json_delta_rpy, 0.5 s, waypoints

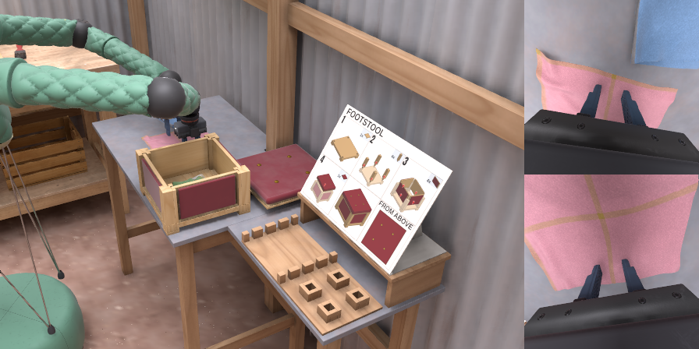R 757 -157 17, 0 0 -100, 100 -1 0, 37. L 756 15 18, 0 0 -100, 100 2 0, 37. Base. Camera 43 -1941 1103, 42 74 -53, 87 -49 1

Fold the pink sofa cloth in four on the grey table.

{"right": {"position": {"x": -0.7, "y": 0.2, "z": -5.9}, "grip": 0.31}, "left": {"position": {"x": -0.6, "y": -0.1, "z": -6.5}}}
